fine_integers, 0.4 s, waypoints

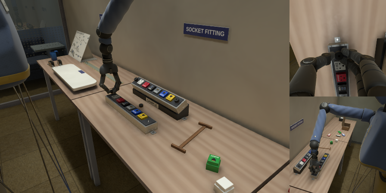R 611 145 863, 0 0 -100, 98 -18 0, 14, tips 0 -18 176, 15 19 178, -15 17 178. Base. Camera 92 -992 1396, 51 75 -43, 82 -58 -4
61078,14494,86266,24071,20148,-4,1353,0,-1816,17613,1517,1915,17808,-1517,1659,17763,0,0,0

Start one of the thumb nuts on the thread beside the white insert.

61125,14556,85316,24067,20143,7,0,0,107,16770,1517,309,17209,-1517,343,17284,-3,-6,2
